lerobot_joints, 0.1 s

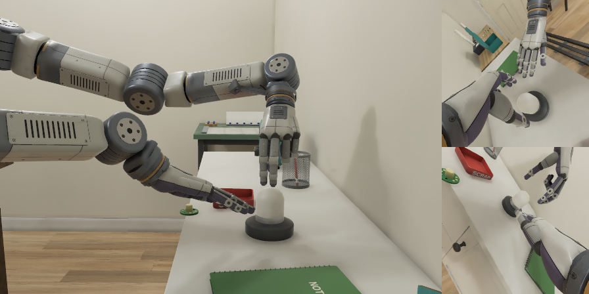R joints 69 -1 -90 68 -136 43 -153, 597 192 40, 19 3 -98, 59 80 14, 28, tips 55 104 75, 26 141 101, 5 154 102, -18 145 97, -40 121 88. L joints 67 32 -30 38 77 -93 -79, 673 357 127, 0 0 -100, -28 96 0, 90, tips 15 6 124, 24 -99 125, 6 -100 125, -10 -40 66, -22 -39 60. Torso joints 688. Base. Camera 938 -407 318, -43 88 -17, 90 44 0
{"right_j1.pos": 68.7, "right_j2.pos": -1.0, "right_j3.pos": -89.6, "right_j4.pos": 68.1, "right_j5.pos": -136.4, "right_j6.pos": 43.2, "right_j7.pos": -152.7, "right_grip.pos": 30, "right_thumb_x.pos": 55.5, "right_thumb_y.pos": 103.7, "right_thumb_z.pos": 74.7, "right_index_x.pos": 26.1, "right_index_y.pos": 140.6, "right_index_z.pos": 100.6, "right_middle_x.pos": 4.7, "right_middle_y.pos": 153.5, "right_middle_z.pos": 101.9, "right_ring_x.pos": -17.6, "right_ring_y.pos": 145.2, "right_ring_z.pos": 97.5, "right_little_x.pos": -39.9, "right_little_y.pos": 121.1, "right_little_z.pos": 87.6, "left_j1.pos": 66.6, "left_j2.pos": 31.9, "left_j3.pos": -29.6, "left_j4.pos": 37.6, "left_j5.pos": 76.6, "left_j6.pos": -93.2, "left_j7.pos": -79.2, "left_grip.pos": 94, "left_thumb_x.pos": 15.0, "left_thumb_y.pos": 5.9, "left_thumb_z.pos": 124.5, "left_index_x.pos": 23.8, "left_index_y.pos": -99.4, "left_index_z.pos": 125.3, "left_middle_x.pos": 5.9, "left_middle_y.pos": -99.5, "left_middle_z.pos": 125.3, "left_ring_x.pos": -9.9, "left_ring_y.pos": -39.7, "left_ring_z.pos": 65.9, "left_little_x.pos": -21.6, "left_little_y.pos": -38.6, "left_little_z.pos": 59.8, "t1.pos": 688.1, "forward.pos": 0.0, "left.pos": 0.0, "turn_left.pos": 0.0}

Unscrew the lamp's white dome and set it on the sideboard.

{"right_j1.pos": 68.6, "right_j2.pos": -1.8, "right_j3.pos": -89.6, "right_j4.pos": 67.0, "right_j5.pos": -136.2, "right_j6.pos": 42.9, "right_j7.pos": -152.9, "right_grip.pos": 30, "right_thumb_x.pos": 55.4, "right_thumb_y.pos": 103.7, "right_thumb_z.pos": 74.6, "right_index_x.pos": 26.8, "right_index_y.pos": 143.4, "right_index_z.pos": 96.7, "right_middle_x.pos": 4.8, "right_middle_y.pos": 153.5, "right_middle_z.pos": 102.0, "right_ring_x.pos": -17.9, "right_ring_y.pos": 144.6, "right_ring_z.pos": 97.9, "right_little_x.pos": -39.7, "right_little_y.pos": 123.0, "right_little_z.pos": 85.1, "left_j1.pos": 66.4, "left_j2.pos": 31.8, "left_j3.pos": -29.6, "left_j4.pos": 37.4, "left_j5.pos": 76.6, "left_j6.pos": -93.1, "left_j7.pos": -79.4, "left_grip.pos": 90, "left_thumb_x.pos": 15.0, "left_thumb_y.pos": -0.2, "left_thumb_z.pos": 124.5, "left_index_x.pos": 23.8, "left_index_y.pos": -93.4, "left_index_z.pos": 125.3, "left_middle_x.pos": 5.9, "left_middle_y.pos": -93.4, "left_middle_z.pos": 125.2, "left_ring_x.pos": -10.1, "left_ring_y.pos": -39.8, "left_ring_z.pos": 66.5, "left_little_x.pos": -21.4, "left_little_y.pos": -38.6, "left_little_z.pos": 59.7, "t1.pos": 688.1, "forward.pos": 0.0, "left.pos": -0.1, "turn_left.pos": 0.0}
